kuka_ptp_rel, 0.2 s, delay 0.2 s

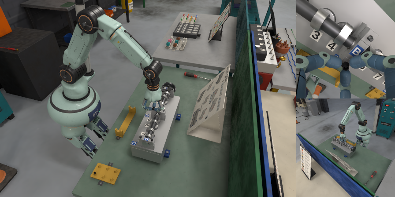R joints 3 19 103 1 49 78, 466 -27 176, 1 0 -100, 14 -99 0, 15, tips 0 -16 133, 14 8 132, -14 7 133. Torso joints 266. Base. Camera 714 -770 945, -26 70 -66, 94 33 -2

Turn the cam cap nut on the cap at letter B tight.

PTP_REL {A1 0.08, A2 0.16, A3 -0.29, A4 0.27, A5 0.43, A6 -26.05}
